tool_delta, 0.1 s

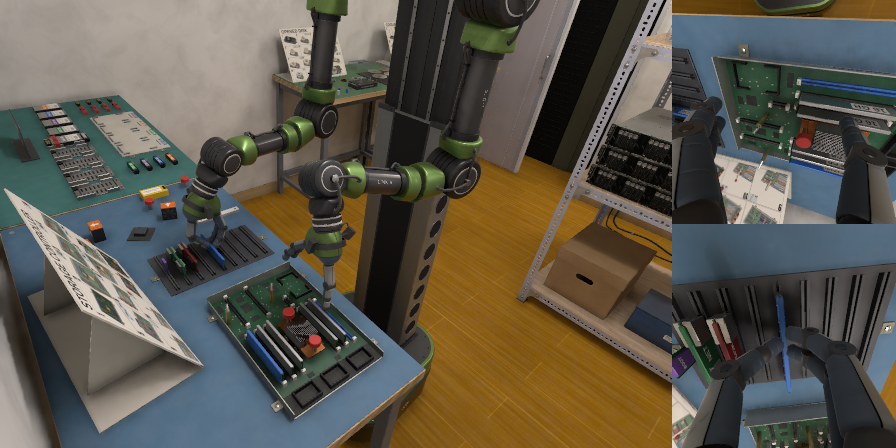R -281 661 845, 5 100 4, 76 -6 64, 0, tips 0 -9 145, 12 9 146, -12 9 146. L -17 611 674, -27 96 11, 59 25 -77, 126, tips 0 73 147, 12 -74 147, -12 -74 146. Base. Camera 702, 4 57 82, 100 -7 0

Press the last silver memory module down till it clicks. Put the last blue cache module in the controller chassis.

R500500501500500500499t500516492i500486494m500486494 L500500499500500500500t500502499i500500500m500500500 B500500500
